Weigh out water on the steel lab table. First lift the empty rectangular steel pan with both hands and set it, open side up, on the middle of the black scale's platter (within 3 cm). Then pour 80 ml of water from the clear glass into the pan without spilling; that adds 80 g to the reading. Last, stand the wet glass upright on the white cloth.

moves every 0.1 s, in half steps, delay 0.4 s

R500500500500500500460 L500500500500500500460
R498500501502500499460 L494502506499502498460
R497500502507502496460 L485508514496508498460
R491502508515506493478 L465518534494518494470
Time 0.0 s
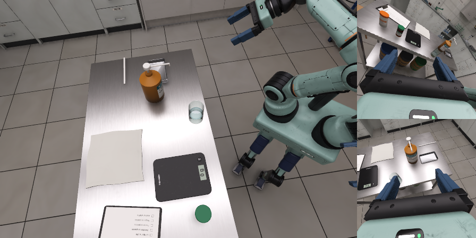C561 R543619400420559504500492600094e627609337 L608637282407536505491464593094e725614321

R487502513523510488500 L441528556491528494500
R481506523533512484500 L421536577491538494500
R475512532538512481500 L410540594492542495500
R469522545541512482500 L407542605493542497500
R464532555543512485500 L408544609497540499500
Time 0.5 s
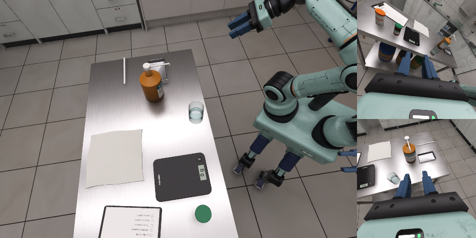C561 R542619401421561509501487599032e626609336 L605639285408537509496466594032e724613319

R456546570542510488500 L410542613499536503500
R448558584541506491500 L410542613502534503500
R442568593536502494500 L410540613502530503500
R440576596531498500500 L409538611503526505500
R439580595521494503500 L409538611503522505500
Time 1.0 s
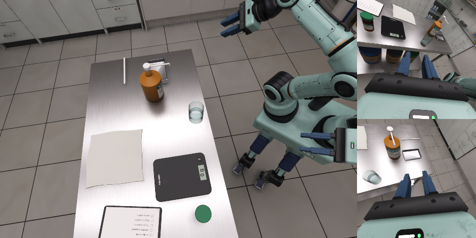C561 R536623409430564533507460592032e618610332 L586647305415541534522470593032e709607304

R439582592516492507500 L408538609501518506500
R440578582509492506500 L412534602500514504500
R444572573504492507500 L422530591499510503500e386492536
R447566563500492507500e501468653 L429526579499506503500
R453560553498492508500e507480658 L437524570499504503500
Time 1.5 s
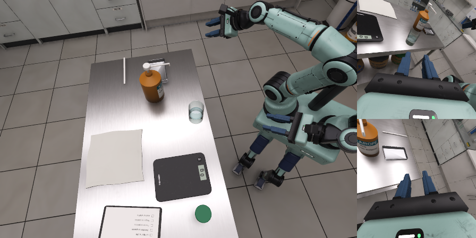C561 R524637428431556546505441581032e611604340 L567656328423538551541469586032e682600298

R456556546495492508500 L440522563498502501500
R455554542493492507500 L445520560498502501500
R454554540492492505500 L444520558496500500500
R447556540487490506500e497532658 L439522561496500500500
R443558540485490507500e482542650 L435524566493498500500
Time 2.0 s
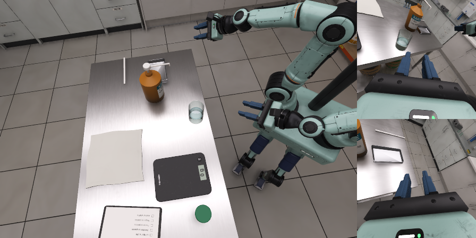C561 R513651442426552543504439580032e611595371 L552662346426537556547470583032e659598305

R433564539482488509500e470554646 L428528573492496498500
R418570539473486510500 L416532581489494497500
R406574535466484509500 L406536587485490495500
R400572525460484508500 L400538593481488493500
R401564512457484506500 L397538592479484492500
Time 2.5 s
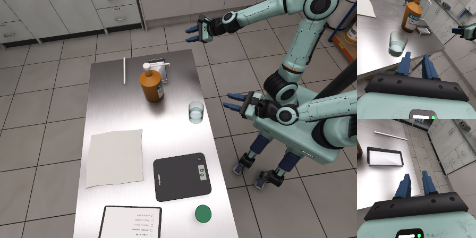C561 R502662451421551534501446584032e612599404 L539667359426539554548473584032e644600313

R405552498454486505500 L395540589476482491500
R408538489454488502500 L394538587473478491500
R415528480456490501500 L394536580470476490500
R424518476460492499500 L404530569473476491500
R444510478468494498500 L427524550479480492500
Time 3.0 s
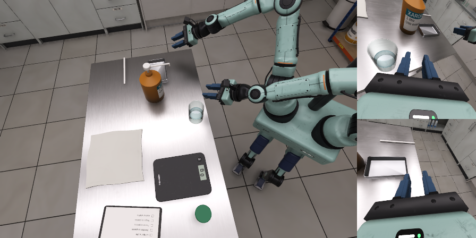C561 R483676457415552511494469595032e599613429 L520675378424549543540482590032e627608328

R463504483478496499500 L451516531484486493500
L475508516491492496500
hold
L496500500498498501500
hold
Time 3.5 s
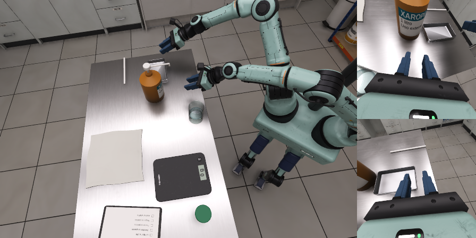C561 R467682453415552491487497599032e582620434 L500682393423560522526497597032e608627340

L500500500
hold
hold
R493510500
R485524498
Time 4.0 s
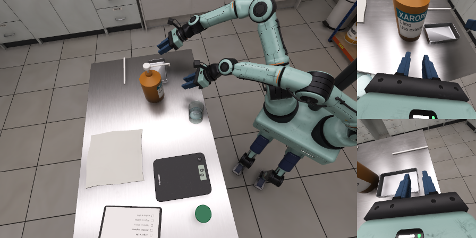C561 R466682452415551489487500599032e579621434 L498682394423562518523500597032e605633344

R475544497
R469558496
R472560496
R477554498
R485538498
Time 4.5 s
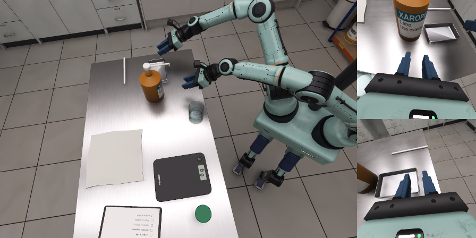C561 R464684452415551489487500599032e579622434 L498682394423562518523500597032e606633344

R492526498
R496514500
hold
hold
R500500500500500500468
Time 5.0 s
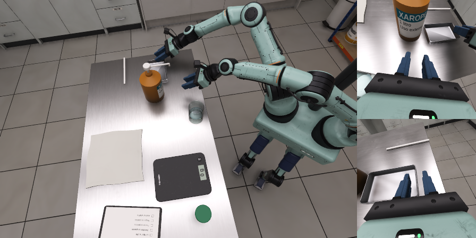C561 R459694452415551489487500599032e574631439 L498682394423562518523500597032e606633344

hold
hold
hold
hold
hold
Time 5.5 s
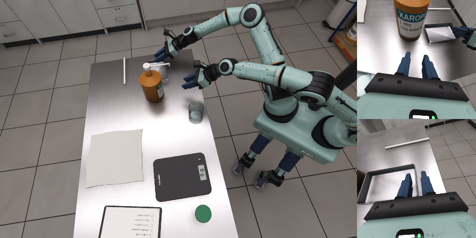C561 R459696452415551489487500599010e573632440 L498682394423562518523500597032e606633344

R510502501500502500500
R524502501500504500500
R550502502500508500500
R574502498499512498500
R593502494499516498500
R603502488499520498500
R607502478500522500500
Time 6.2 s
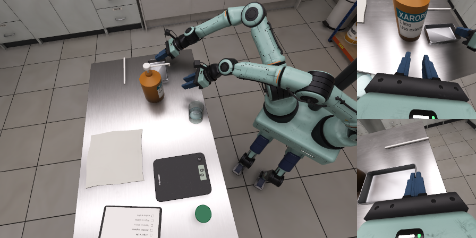C561 R461696452415551490488500599002e575632441 L498682394423562518523500597032e606633344

R606502470500522500500
R600502457500524500500
R594502446499524498500
R581502438499524498500
R569500436500522500500
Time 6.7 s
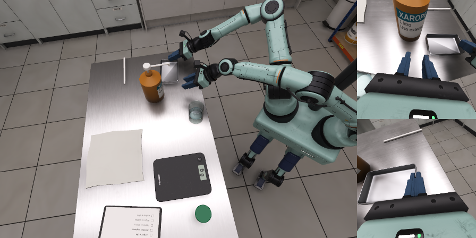C561 R480696450414551502502500600002e595632446 L498682394423562518523500597032e605633344

R551500445500518500500
R533500458500512500500
R517500475
hold
hold
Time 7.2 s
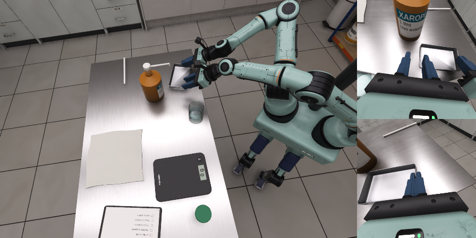C561 R498696439416551516519500598002e614639450 L498682394423562518523500597032e605633344

hold
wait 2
L494510501
L488524503
L478544507
L472558508
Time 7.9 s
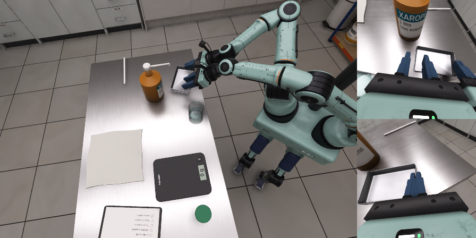C561 R501696434416551520523500597002e615640450 L498682394423562518523500597032e606633344

L474560507
L480554505
R500500500500502500500 L486538504
L492526503
L496514500
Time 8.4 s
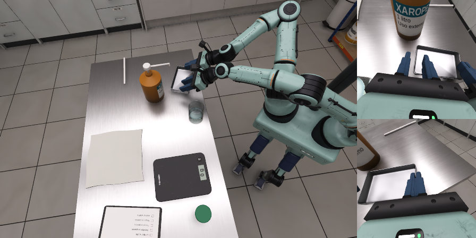C561 R501696434416551520523500597002e615640450 L495689395423562518523500597032e603638346

hold
hold
L500502500500500500468
hold
hold
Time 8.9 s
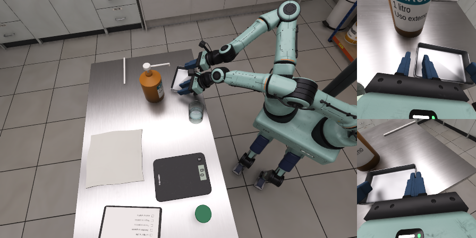C561 R501696434417551520523500597002e615640450 L492696396423562518523500597032e600645348

hold
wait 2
R498488501 L500488500
R498474501 L500472500
R498444501 L500442500
R501418502500500500500 L500418500
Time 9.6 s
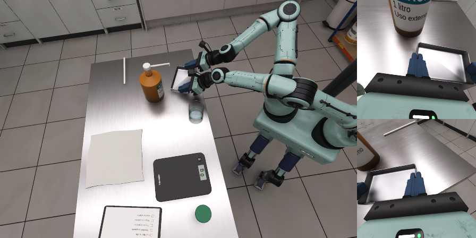C561 R501696434417551520523500597002e615640450 L492696396423561518523500597003e600645348

R500398500 L502398499
R501390497 L500388496
R498388489500498500500 L500388486500498500500
R495394473500496500500 L500394469500496500500
R490416438500492500500 L502416435500490500500e516456473
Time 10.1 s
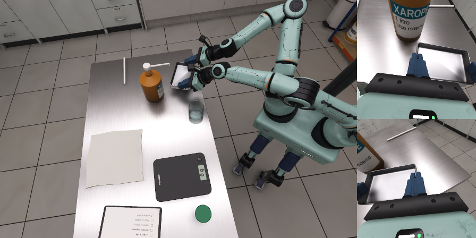C561 R501686435417552520523500597002e617633446 L492687396423562518523500597003e601643347

R486442405501486502500 L504442401500486500500
R483470381501482502500 L506468376500482500500
R481488371500480500500 L508486365500482500500
R480496366500480500500 L509496363500480500500
R480498366500480500500 L509500363500480500500
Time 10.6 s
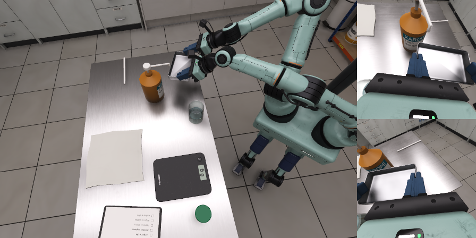C561 R500665428416552517520500598002e620612426 L493666390423562516520500598003e602639346

R482500365500480500500e444490497 L509500363500480500500
R481500363500480500500e437490494 L509500363499480498500
R481500363501480502500 L507500364499480498500
R479500364501480502500 L507500364499480498500
R479498364501480502500 L505500365500480500500
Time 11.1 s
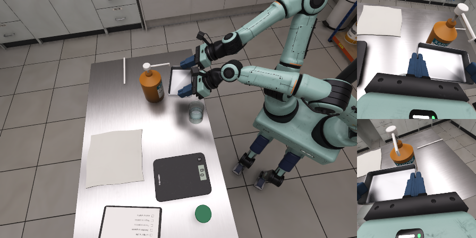C561 R496663401415552506507500600002e614608422 L494663362421561505507500600003e608626330

R478498363498480501500 L505500365500480500500
R478498363500480500500 L504500363500480500500e515492456
R477498361500480500500 L503500364499480498500e512496459
R478498363500480500500 L504500366499480498500e508502460
R476498362500480500500 L504500366500480500500e505506459
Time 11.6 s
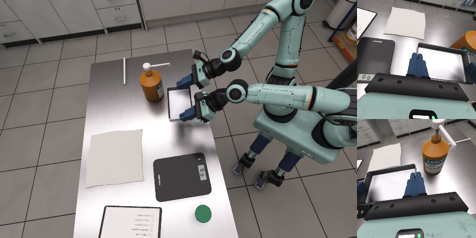C561 R492663373415552494493500600002e600605418 L495663334421561494492500600003e613621318

R476498362499480503500 L502500367500480500500
R476498362499480503500 L502498367498480501500
R476500362498480501500 L502500367498480501500
R476504362500480500500 L501504370500480500500
R478520370500482500500 L502522379500480500500
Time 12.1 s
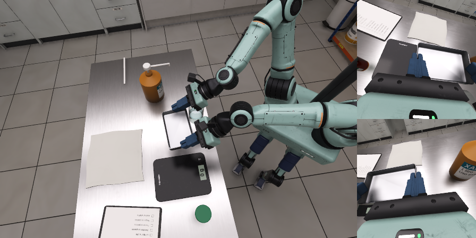C561 R487663344417552482478500598002e584601406 L496663306423562483478500598003e615620309

R481542387500484500500 L502544393500484500500
R486572421 L501572426498488501500
R491594456500494500500 L500594458
R494608483 L499608484
R498610497500498500500 L500610496
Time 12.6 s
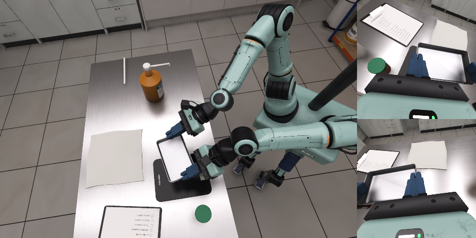C561 R482665316420552470465500594002e572601388 L496665279426562473465500594003e614625300

R500590500 L502590499
R501562502 L502562499e485512514
R501536502 L502534499e490506511
R501522502500500500529 L501520502500500500529e494504509
L500510500e496502505
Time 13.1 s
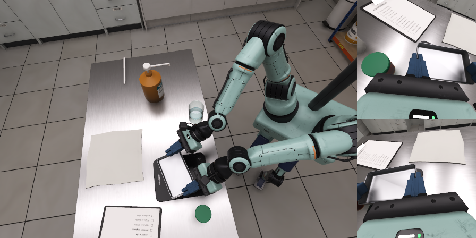C561 R480684308421552467461500592002e564605372 L496685272427561469461500592003e611630297

Le498502504
hold
hold
hold
R503486501 L503486501
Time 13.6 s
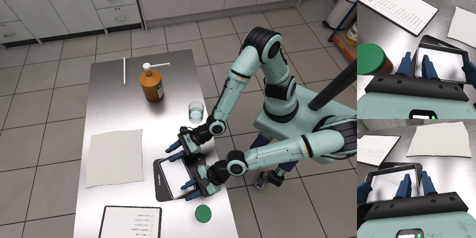C561 R480691308421551467461500592031e560607368 L496692272427561470461500592032e609632299

R507470503500500500540 L507470503
R513438506500500500540 L513440506
R522412512500500500540 L523416507
R535398526503494505531 L538398505
R545400543508486509500 L558396499500498500500
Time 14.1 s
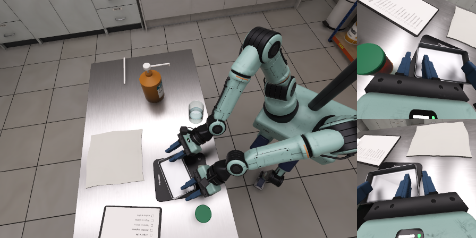C561 R480690308421552467461500592031e560607368 L496691272427561470461500592032e609632300

R557420561512478516500 L582410489
R561438575515472521500 L602426482502496499500
R567458588515468521500 L613440474502494499500
R566472598515466517500 L619444471e608432496
R565486608512466504500 L619448471499494498500e609440498
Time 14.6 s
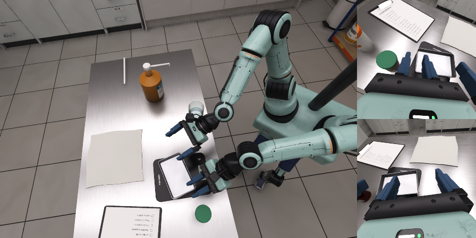C561 R487672313421550465457496590094e569602381 L503673272427561469461500592032e617622298

R562500615510468494500 L619448471499494498500e611450497
R557514618507470481500 L616452470e610462495
R555522619505474471500 L609456470502494499500
R550526618502476466500 L584466476
R545526611501480464500 L558476483
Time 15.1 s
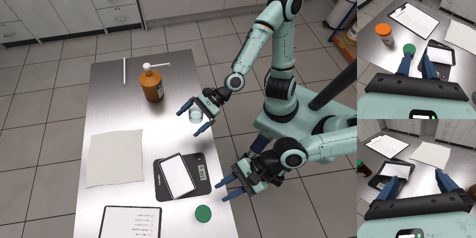C561 R500665332425546451439482577094e585602408 L527660267428561467458500591032e639607296

R534524589503484470500 L531488490
R524518565502490477500
R512510538500494486500
hold
hold
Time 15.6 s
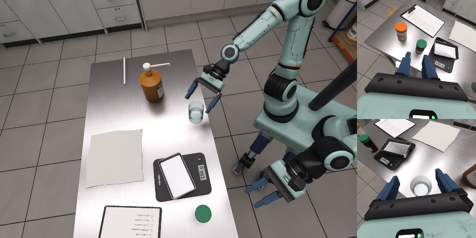C561 R511669356446560441424494564094e606603414 L545652262429561465455500589032e658601295

hold
R500502500
hold
R498506497
R495514492
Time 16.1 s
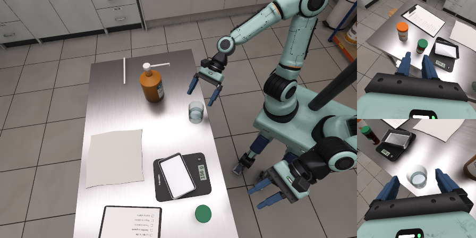C561 R513671362453564439421500561094e607602412 L546652262430562465455500589032e660601295

R487532482
R478552469
R472564463
R472566463
R477560467
R480552472
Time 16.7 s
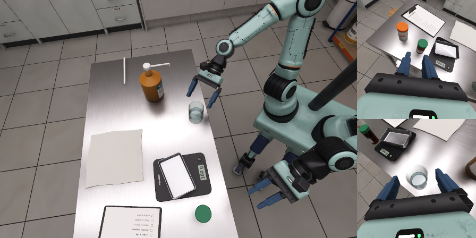C561 R512674361453564439421500561094e605602413 L546652262430562465455500589032e660601295

R485542479
R489530486
R493518493
R497508495
hold
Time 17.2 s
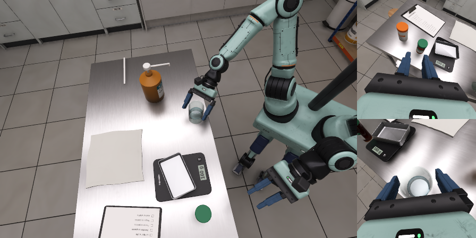C561 R507687353453564439421500561094e590605417 L546652262430562465455500589032e660601295

hold
R500502500500500500460
R500500500500500500460
R500500500500500500460
R500500500500500500490
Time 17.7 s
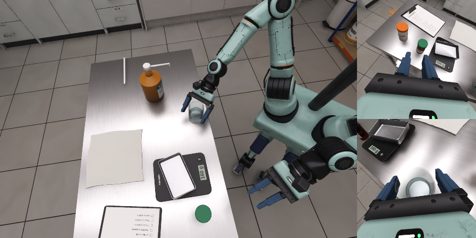C561 R506690352453564439421500561094e585608419 L546652262430562465455500589032e660601295

R500500500500500500490
R500500500500500500490
hold
hold
hold
